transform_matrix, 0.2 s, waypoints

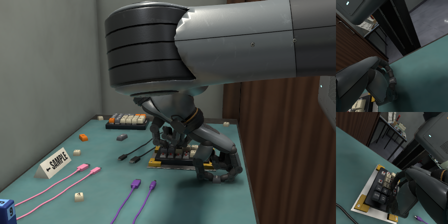R 456 -115 35, -1 2 -100, -100 4 1, 9, tips 17 28 107, 25 63 109, 6 44 66, -13 42 59. L 330 -33 2, 0 0 -100, 92 39 1, 4, tips 17 -31 107, 25 -59 109, 6 -44 69, -13 -41 61. Camera 243 672 348, 26 -93 -26, -96 -27 0
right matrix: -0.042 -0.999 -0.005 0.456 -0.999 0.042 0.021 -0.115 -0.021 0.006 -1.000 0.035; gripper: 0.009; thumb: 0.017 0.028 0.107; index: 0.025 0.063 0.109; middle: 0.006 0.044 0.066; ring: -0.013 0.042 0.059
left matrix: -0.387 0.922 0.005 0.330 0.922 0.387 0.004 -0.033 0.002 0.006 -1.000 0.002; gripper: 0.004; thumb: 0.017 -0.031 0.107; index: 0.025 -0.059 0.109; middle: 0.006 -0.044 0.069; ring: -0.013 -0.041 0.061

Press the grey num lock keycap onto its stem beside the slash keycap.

right ring: -0.013 0.041 0.059
left matrix: -0.386 0.922 0.005 0.330 0.922 0.386 0.004 -0.034 0.002 0.006 -1.000 0.014; gripper: 0.000; thumb: 0.018 -0.034 0.107; index: 0.025 -0.056 0.107; middle: 0.006 -0.044 0.067; ring: -0.013 -0.042 0.059
